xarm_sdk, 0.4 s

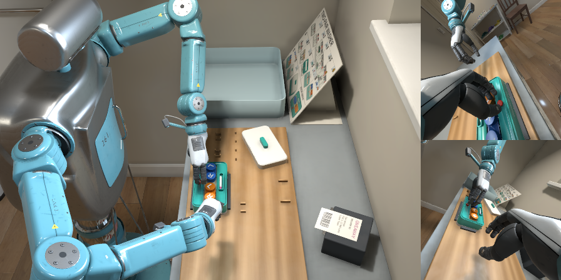R 431 -213 130, 0 25 -97, 41 88 22, 33, tips 15 23 125, 24 71 125, 6 71 125. L 386 -12 100, 0 0 -100, -28 96 0, 21, tips 15 -29 124, 24 -65 125, 7 -64 125. Base. Camera 513 -891 1067, -7 73 -68, 100 5 -5
right.set_servo_cartesian([430.7, -213.5, 130.3, 167.0, -5.9, 156.2])
right.set_gripper_position(297)
right.move_thumb(15.2, 22.5, 124.6)
right.move_index(24.0, 71.3, 125.1)
right.move_middle(6.1, 70.7, 125.1)
left.set_servo_cartesian([385.7, -12.4, 99.9, 180.0, -0.1, -164.0])
left.set_gripper_position(186)
left.move_thumb(15.0, -28.7, 124.1)
left.move_index(24.0, -65.1, 125.2)
left.move_middle(6.6, -64.4, 125.4)
base.move(0.0, 0.0, 0.0)

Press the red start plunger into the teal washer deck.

right.set_servo_cartesian([431.0, -213.6, 130.3, 166.9, -5.8, 156.0])
right.move_thumb(15.4, 22.8, 124.6)
right.move_index(23.9, 71.1, 125.0)
right.move_middle(6.2, 70.3, 125.1)
left.set_servo_cartesian([385.0, -10.2, 82.7, 180.0, -0.1, -166.0])
left.set_gripper_position(194)
left.move_thumb(15.0, -27.8, 124.1)
left.move_index(23.6, -65.8, 125.4)
left.move_middle(6.6, -65.4, 125.4)
base.move(0.0, -0.1, 0.0)
